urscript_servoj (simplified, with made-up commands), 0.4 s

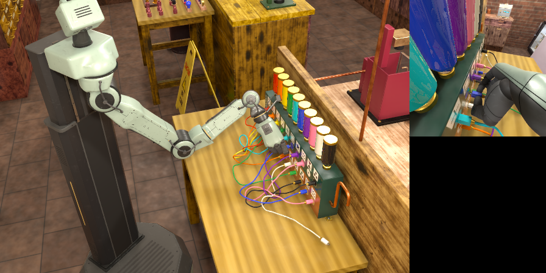R joints -55 34 88 -35 -99 96, 569 485 132, 25 41 -88, 72 -69 -11, 2, tips 21 41 127, 24 69 131, 8 54 76, -14 52 67. Torso joints 568. Base. Camera 1251 -811 1331, -52 60 -61, 78 62 -6
servoj([-0.9527, 0.5977, 1.5390, -0.6126, -1.7349, 1.6821])
rq_move(251)
set_thumb([0.021, 0.041, 0.127])
set_index([0.024, 0.069, 0.131])
set_middle([0.008, 0.054, 0.076])
set_ring([-0.014, 0.052, 0.067])
set_torso([0.568])
set_base([0.000, 0.000, 0.0000])

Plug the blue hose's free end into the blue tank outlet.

servoj([-0.9528, 0.6168, 1.5022, -0.6132, -1.7223, 1.6961])
rq_move(255)
set_thumb([0.023, 0.049, 0.124])
set_index([0.026, 0.059, 0.125])
